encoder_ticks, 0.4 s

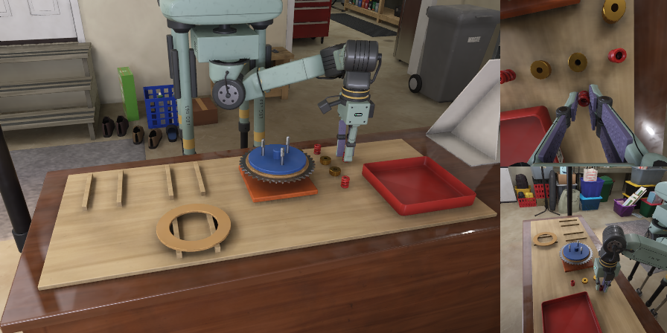R joints -73 107 74 91 72 105 77, 689 209 35, 0 0 -100, -98 18 0, 17. Torso joints 603. Base. Camera 1520 -257 520, -84 21 -50, 24 97 1
1221,3267,2887,3088,2866,3243,2921,17,603,0,0,2048

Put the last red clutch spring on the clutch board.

1221,3267,2887,3087,2865,3243,2921,30,603,0,0,2048
